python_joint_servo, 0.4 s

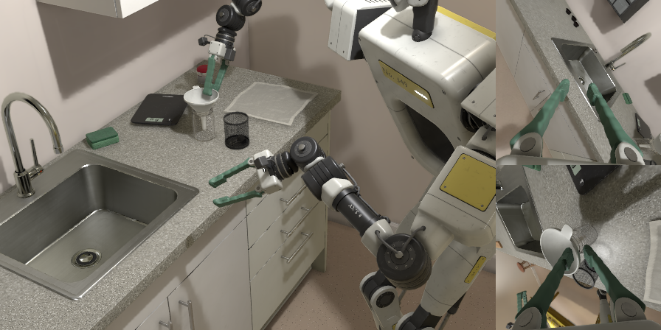R joints 31 122 -54 104 -4 32 -12, 413 -670 146, 46 28 -84, -69 -49 -54, 22. L joints 76 14 -72 112 -4 -73 -84, 624 -84 177, 82 -40 -42, -16 -85 49, 39. Torso joints 487. Camera 1098 1244 1171, -32 -77 -55, -91 41 -4
right.servo_j([0.542, 2.137, -0.942, 1.809, -0.069, 0.557, -0.215])
right.gripper.move(0.022)
left.servo_j([1.331, 0.248, -1.250, 1.955, -0.070, -1.269, -1.463])
left.gripper.move(0.039)
torso.move(0.487)

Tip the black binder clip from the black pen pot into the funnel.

right.servo_j([0.559, 2.156, -0.961, 1.815, -0.063, 0.572, -0.214])
right.gripper.move(0.036)
left.servo_j([1.331, 0.249, -1.251, 1.958, -0.069, -1.270, -1.463])
